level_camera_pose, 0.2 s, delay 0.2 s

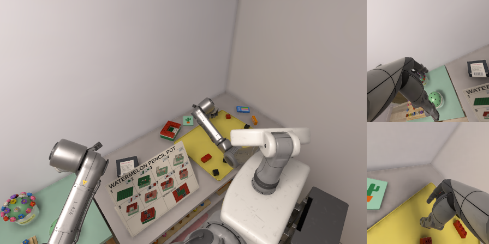R 172 1026 1135, 1 100 0, 50 -1 86, 28, tips 14 20 134, 16 81 136, 7 47 80, -11 44 71. L -390 675 458, 0 100 0, 79 0 -62, 104, tips 9 10 133, 25 -112 135, 6 -113 135, -11 -113 131. Base. Camera 1913, -1 68 73, 100 1 0
R543757534501600500550499586028t500500500i500500500m500500500r500500500 L403669365500600500579500438104t500500500i500500500m500500500r500500500 B500500500

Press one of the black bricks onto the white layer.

R568758534501600500553499585028t500501499i500499500r500500499
